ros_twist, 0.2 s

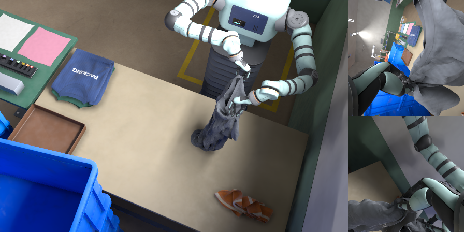R 403 75 1298, 31 -1 -95, 4 100 0, 0, tips 13 30 105, 18 42 105, 5 43 106. L 591 115 1297, 42 1 -91, -3 100 0, 0, tips 13 -31 105, 19 -43 106, 2 -45 105. Base. Camera 1418 100 2671, -45 -15 -88, -39 92 5

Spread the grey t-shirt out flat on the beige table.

right_twist: {linear: {x: 0.021, y: 0.002, z: 0.137}, angular: {x: -0.04, y: -0.32, z: 0.04}}
right_gripper: {position: 0.000}
right_thumb: {thumb_x: 0.000, thumb_y: 0.000, thumb_z: 0.000}
right_index: {index_x: 0.000, index_y: 0.000, index_z: 0.000}
right_middle: {middle_x: 0.000, middle_y: 0.000, middle_z: 0.000}
left_twist: {linear: {x: 0.057, y: -0.030, z: 0.137}, angular: {x: -0.01, y: -0.43, z: 0.00}}
left_gripper: {position: 0.000}
left_thumb: {thumb_x: 0.000, thumb_y: 0.000, thumb_z: 0.000}
left_index: {index_x: 0.000, index_y: 0.000, index_z: 0.000}
left_middle: {middle_x: 0.000, middle_y: 0.000, middle_z: 0.000}
cmd_vel: {linear: {x: 0.000, y: 0.000}, angular: {z: 0.00}}
